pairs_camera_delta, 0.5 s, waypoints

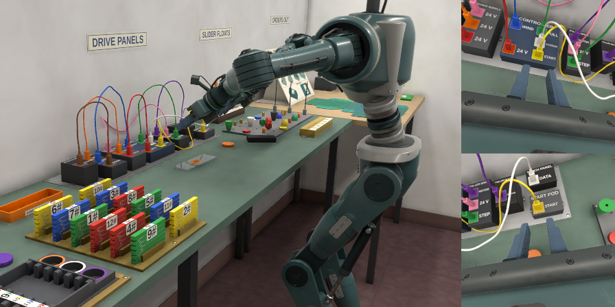R -28 -150 1854, -67 57 47, 42 -23 88, 28. L -146 -88 1619, -71 50 49, 43 -24 87, 28. Base. Camera 1282, 4 -96 -28

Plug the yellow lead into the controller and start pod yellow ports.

R: position x=+31 y=-24 z=-22 rotation rx=+0.0 ry=+0.2 rz=-0.1 | L: position x=+33 y=-25 z=-23 rotation rx=-0.1 ry=+0.0 rz=+0.0 | base forward=+0 left=+0 turn_left=+0.0
